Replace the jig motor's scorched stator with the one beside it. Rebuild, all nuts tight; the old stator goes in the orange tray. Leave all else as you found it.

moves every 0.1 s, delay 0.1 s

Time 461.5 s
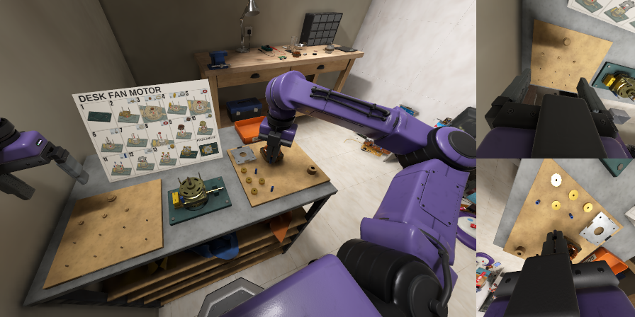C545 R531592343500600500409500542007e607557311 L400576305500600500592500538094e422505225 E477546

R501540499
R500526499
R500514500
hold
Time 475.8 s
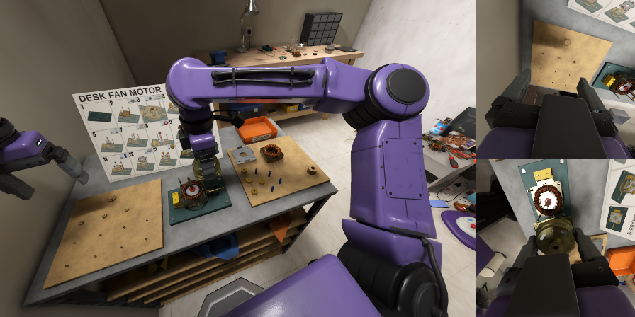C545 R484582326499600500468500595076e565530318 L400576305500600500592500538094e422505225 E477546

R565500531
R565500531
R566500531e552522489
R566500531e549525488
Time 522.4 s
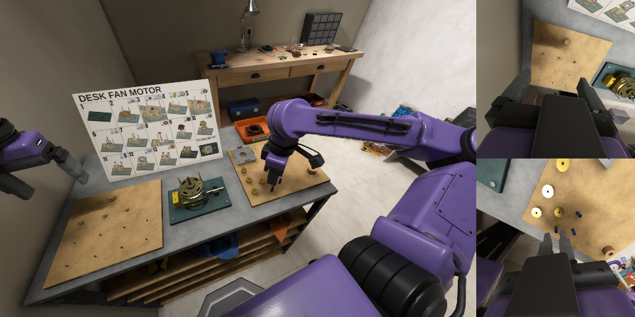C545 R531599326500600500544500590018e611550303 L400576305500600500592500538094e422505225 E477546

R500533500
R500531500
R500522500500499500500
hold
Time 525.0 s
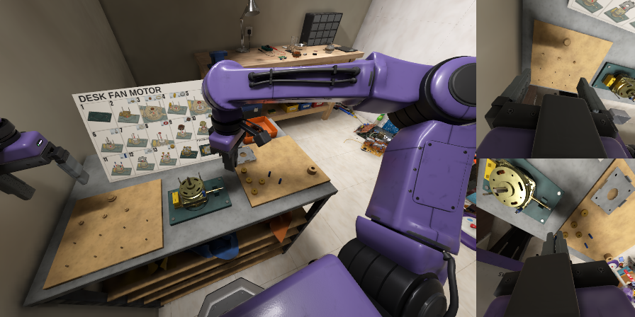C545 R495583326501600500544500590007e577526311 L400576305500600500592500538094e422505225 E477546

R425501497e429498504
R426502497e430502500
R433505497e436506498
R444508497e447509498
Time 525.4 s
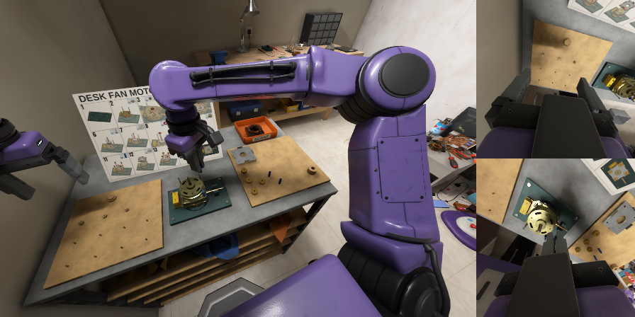C545 R475583325501600500544500590007e555524313 L400576305500600500592500538094e422505225 E477546

R463512498
R480514500
R493511500
hold
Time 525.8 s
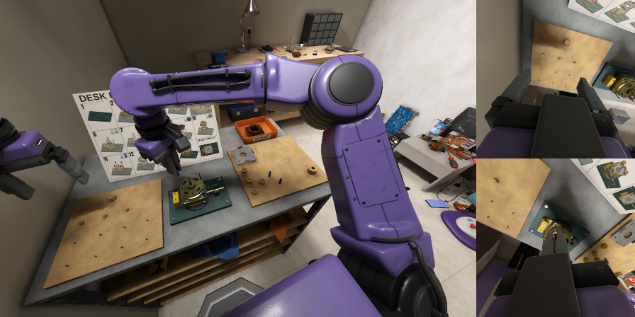C545 R458586324501600500543500590007e541526313 L400576305500600500592500538094e423505225 E477546

hold
hold
hold
R500502501
R500503501
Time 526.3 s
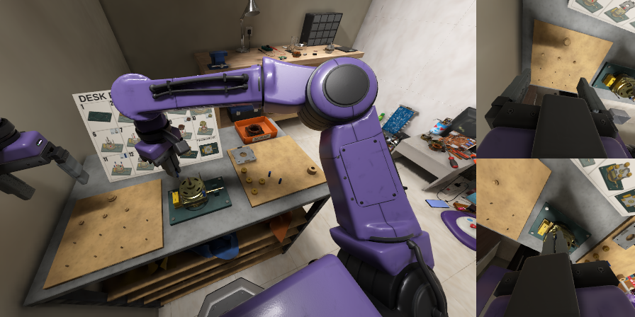C545 R458588324500600500543500590007e541527313 L400576305500600500592500538094e422505225 E477546

R500504501
R500505500
R500505500
R500505500
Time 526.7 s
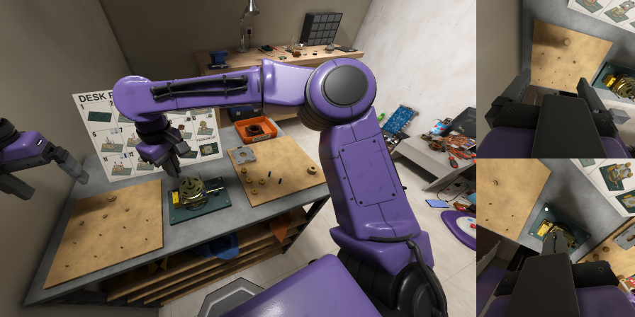C545 R457589325500600500543500590007e540527314 L400576305500600500592500538094e422505225 E477546

hold
hold
hold
hold
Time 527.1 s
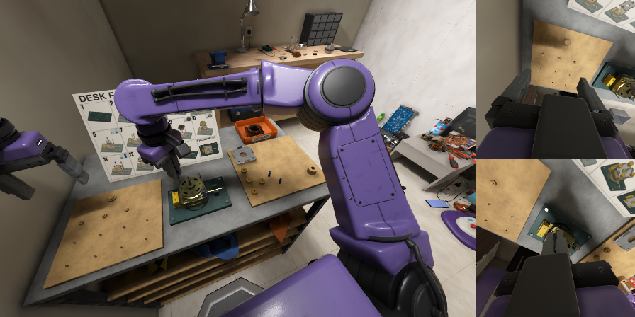C545 R457590325500600500543500590007e540528314 L400576305500600500592500538094e422505225 E477546

R500508500
R500515500
R500521500
R500522500
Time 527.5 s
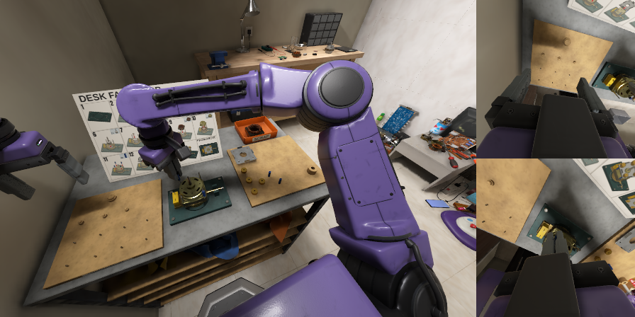C545 R457593325500600500543500590007e540528314 L400576305500600500592500538094e422505226 E477546

R500518500
R500514500
hold
R500504500
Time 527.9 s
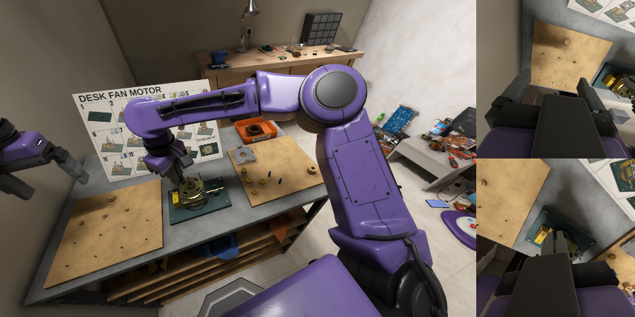C545 R457598325500600500543500590007e540530315 L400576305500600500592500538094e422505225 E477546

hold
hold
R500501500500500500511
hold
hold
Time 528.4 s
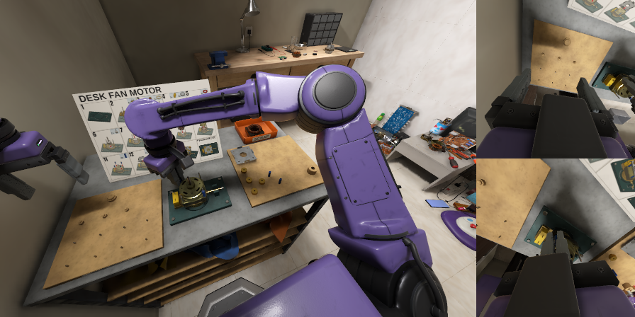C545 R457599325500600500543500590009e540530316 L400576305500600500592500538094e422505225 E477546

hold
R500494500e502501501
R500483500
R502468500500497500500
R506455501500492500500
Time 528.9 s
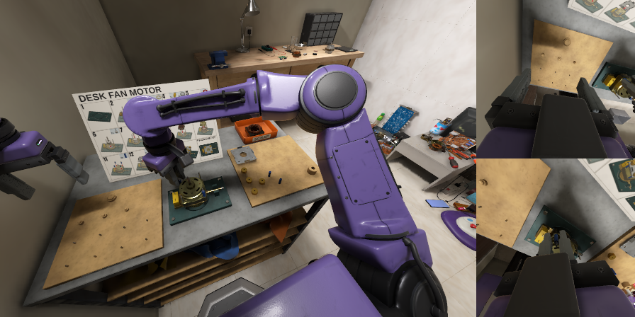C545 R457597325500600500543500590018e540530315 L400576305500600500592500538094e422505225 E477546

R519457504500484500500e521491499
R538469510500475500500e540499508
R555485514500468500500e556507515
R566495517500465500500e565514516
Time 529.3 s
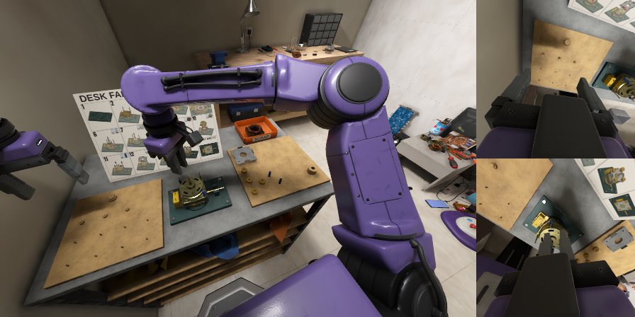C545 R464584326500600500526500596018e546527315 L400576305500600500592500538094e423505226 E477546

R570499518500464500500e568518513
R571500517500464499500e568522509
R571500517500463499500e566525505
R571501517500463499500e564528501
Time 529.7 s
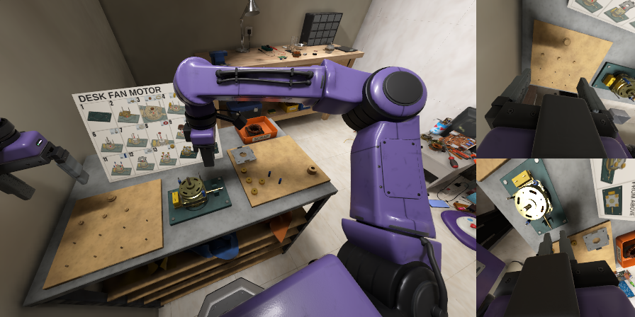C545 R485583332499600500488500599018e566532319 L400576305500600500592500538094e422505225 E477546

R571501518500463499500e562530496
R572501518500463499500e559531491
R572501518500463499500e556532487
R571501517500463499500e554533483
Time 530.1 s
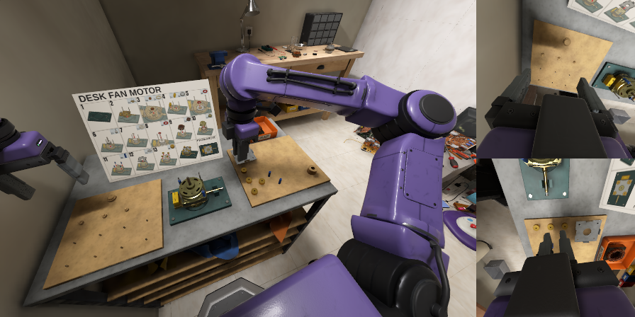C545 R508583337499600500450499587018e586541319 L400576305500600500592500538094e422505225 E477546

R567509516500464499500e547535483
R559524514500464499500
R544538511500468498500
R526548506500475498500
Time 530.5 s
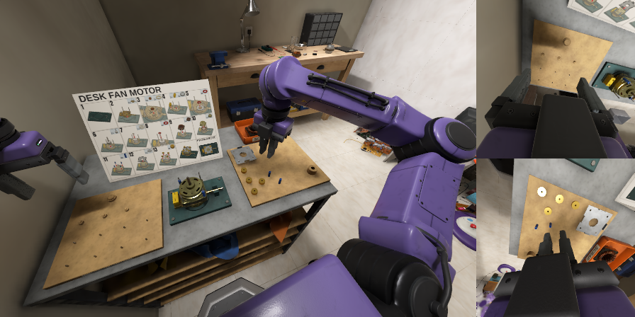C545 R526585342499600500424499565018e603552313 L400576305500600500592500538094e422505225 E477546

R512543503500483499500
R504529500
hold
hold
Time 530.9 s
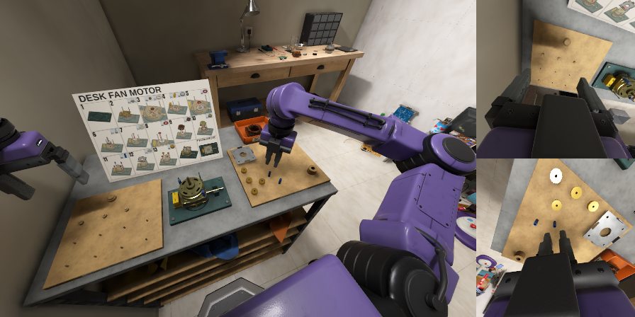C545 R533599343500600500411500545018e608560311 L400576305500600500592500538094e422505225 E477546

hold
hold
R500513500
R500525500
R501533500
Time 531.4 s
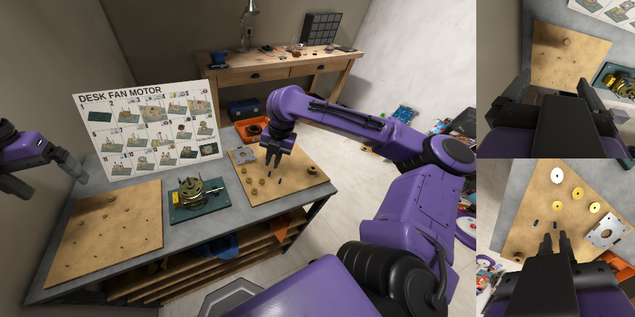C545 R533600343500600500410500545018e609561311 L400576305500600500592500538094e422505225 E477546

R500531500
R500522500
hold
hold
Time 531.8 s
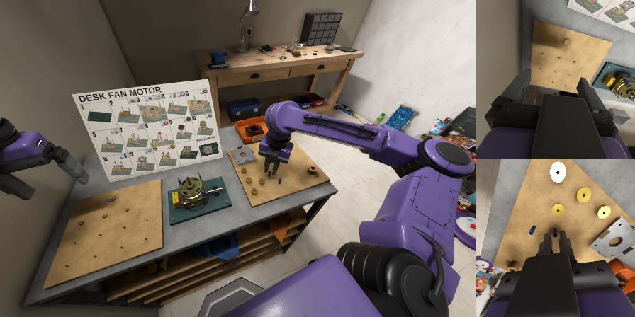C545 R533610343500600500410500545018e609564310 L400576305500600500592500538094e422505225 E477546

hold
hold
R500500500500500500482
hold
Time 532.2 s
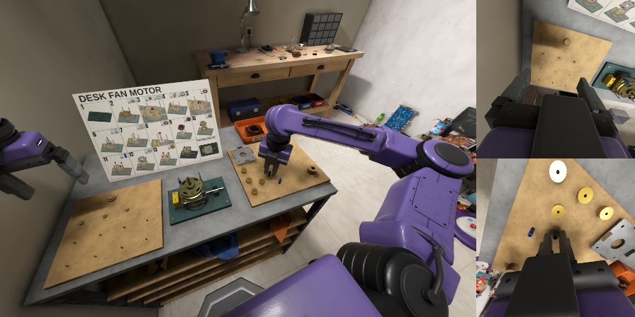C545 R533611343500600500411500545018e610564310 L400576305500600500592500538094e422505225 E477546

hold
hold
R500497500
R500484500
R500467500
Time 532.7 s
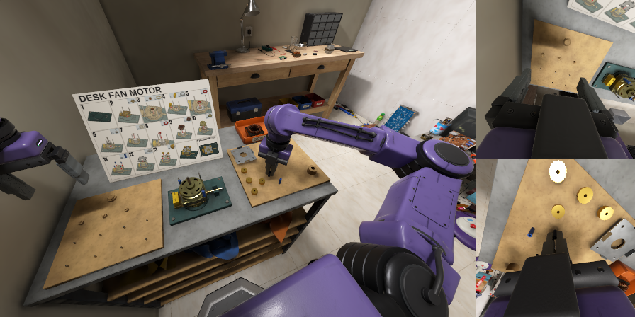C545 R533611343500600500411500545007e610564310 L400576305500600500592500538094e422505225 E477546

R500449500
R498438499e490479504
R486438496
R472446493
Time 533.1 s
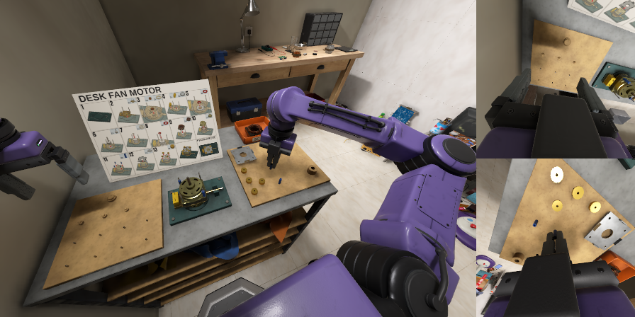C545 R533598343499600500411499545007e608560311 L400576305500600500592500538094e422505225 E477546

R454463489
R441480487
R433492484e449477524
R430498484e445481523
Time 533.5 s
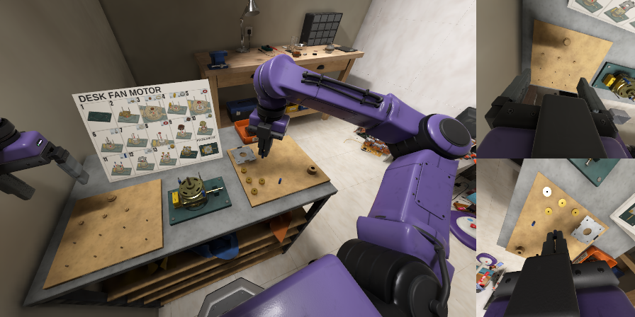C545 R521584341500600500411500545007e598550316 L400576305500600500592500538094e422505225 E477546

R429500483e442484520
R428500483e439484516
R428501482e437487513
R429502483e436489509
